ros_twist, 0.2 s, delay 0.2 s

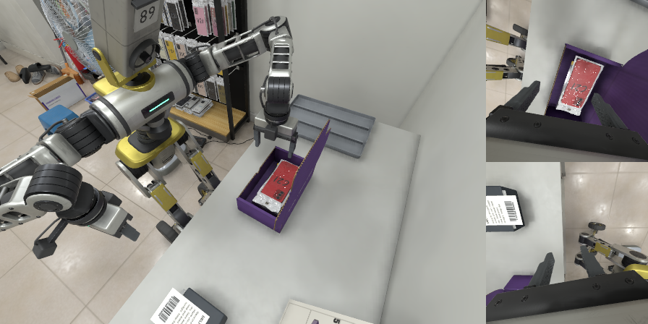R 331 -303 201, 0 7 -100, -94 -34 -2, 51. L 444 147 162, 0 0 -100, 98 20 1, 99. Base. Camera 691 -273 702, -42 46 -78, 77 63 -4

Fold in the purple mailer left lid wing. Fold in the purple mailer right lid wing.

right_twist: {linear: {x: 0.000, y: 0.000, z: 0.000}, angular: {x: 0.00, y: 0.00, z: 0.00}}
right_gripper: {position: 0.051}
left_twist: {linear: {x: 0.000, y: 0.000, z: 0.000}, angular: {x: 0.00, y: 0.00, z: 0.00}}
left_gripper: {position: 0.099}
cmd_vel: {linear: {x: 0.000, y: 0.000}, angular: {z: 0.16}}
